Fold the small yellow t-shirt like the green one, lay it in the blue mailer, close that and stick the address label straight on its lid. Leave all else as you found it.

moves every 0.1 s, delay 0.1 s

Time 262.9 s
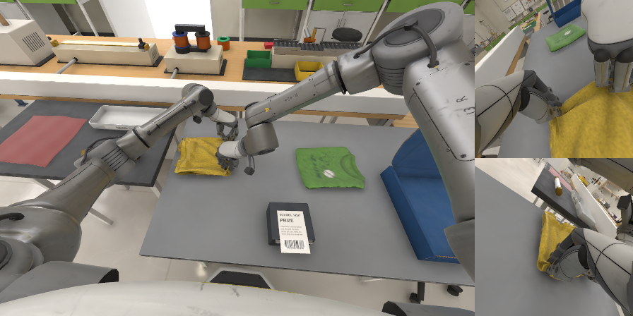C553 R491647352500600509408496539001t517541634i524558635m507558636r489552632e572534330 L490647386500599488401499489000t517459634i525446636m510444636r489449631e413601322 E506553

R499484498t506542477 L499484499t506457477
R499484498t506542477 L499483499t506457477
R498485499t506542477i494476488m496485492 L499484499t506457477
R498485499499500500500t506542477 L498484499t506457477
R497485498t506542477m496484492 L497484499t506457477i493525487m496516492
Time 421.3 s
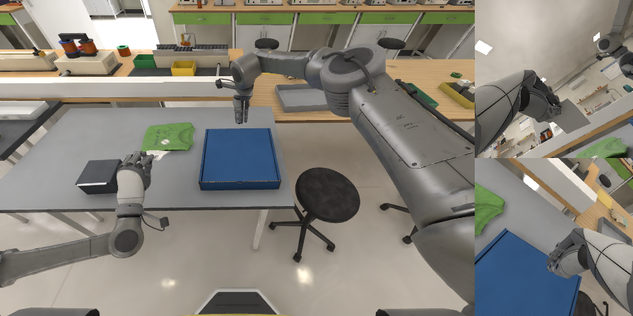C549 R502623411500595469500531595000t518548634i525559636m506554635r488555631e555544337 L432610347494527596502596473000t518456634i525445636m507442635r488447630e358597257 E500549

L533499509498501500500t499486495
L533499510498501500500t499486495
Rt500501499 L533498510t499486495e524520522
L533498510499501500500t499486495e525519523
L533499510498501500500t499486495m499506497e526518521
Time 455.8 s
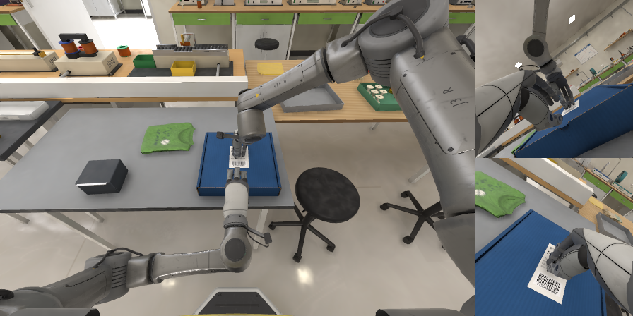C549 R499637376487599490500510599000t518546634i525557635m506552634r488555631e565526335 L501631340498557582501582443027t515471634i525428635m507428635r489427632e418638272 E500549

R500505498
hold
hold
Ri500499500
L500499499
hold
R500505498
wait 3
R500499498
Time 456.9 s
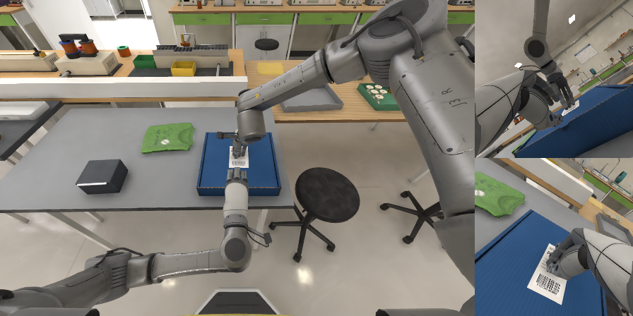C549 R499638376487599490500510600000t518545634i525556635m506552633r488554631e565526335 L501631341498557582501582443027t515471634i525428635m507428635r489427632e417638273 E500549

R501498497
R501496496
R501493494
R502493490
R504495486
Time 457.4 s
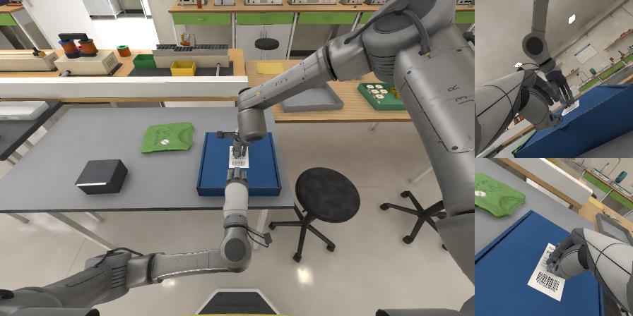C549 R499636374487599490500510599000t518546634i525557635m506553635r488555631e566524334 L501631340498557582501582443027t515471634i525428635m507428635r489427632e418638272 E500549

R505498485
R504500485
R504501486
R503502489
R502504493
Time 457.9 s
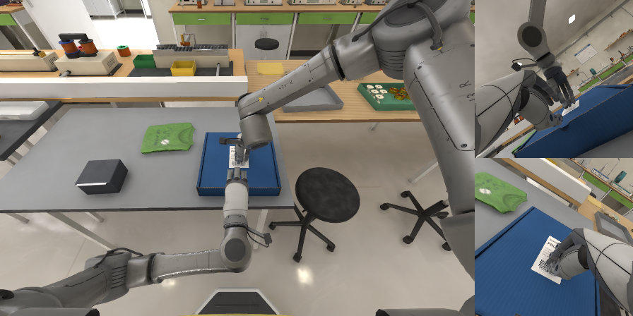C549 R501635367487599490500510599000t518546634i525557635m506553635r488555631e569522333 L501631340498557582501582443027t515471634i525428635m507428635r489427632e418638272 E500549

R501505496
R500503498
hold
hold
hold
R500501499
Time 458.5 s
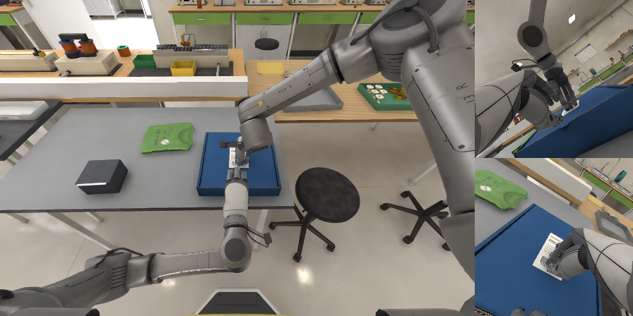C549 R502637366487599490500510599000t518546634i525557635m506553635r488555631e569524334 L501631340498557582501582443027t515471634i525428635m507428635r489427632e418638272 E500549

R500503499t501504499
R500505499
R501506498
R501505498t501504499
hold
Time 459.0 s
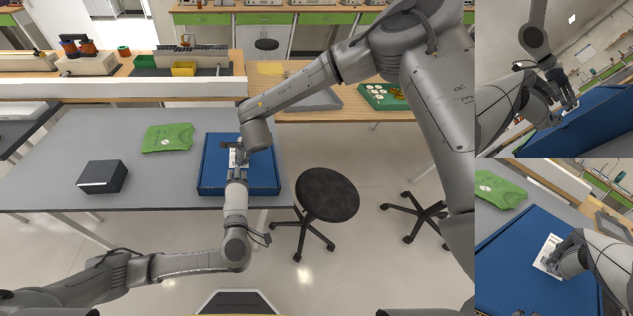C549 R502638367487599490500510600000t518545634i525556635m506552634r488555631e569524334 L501631340498557582501582443027t515471634i525428635m507428635r489427632e418638273 E500549

hold
hold
R501506498
hold
R501505498t501504499
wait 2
R500499498t501504499
hold
R500496498
R498493498
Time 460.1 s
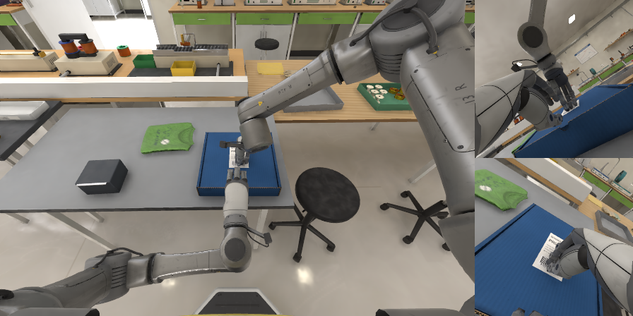C549 R502637366487599490500510599000t518546634i525557635m506553634r488555631e569524334 L501631340498557582501582443027t515471634i525428635m507428635r489427632e418638272 E500549

R493492498
R489495498
R489499499
R491502499
R494504499
